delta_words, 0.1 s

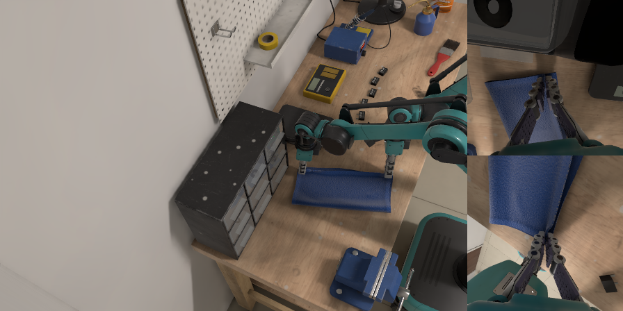R 324 1333 796, -5 97 -25, 16 26 95, 3. L 35 1333 838, -10 99 1, 16 0 99, 4. Camera 1366, -13 82 56, 99 16 0

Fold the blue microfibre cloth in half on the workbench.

R near 1 tipaway 0 open 21 L right 0 tipaway 0 open 20
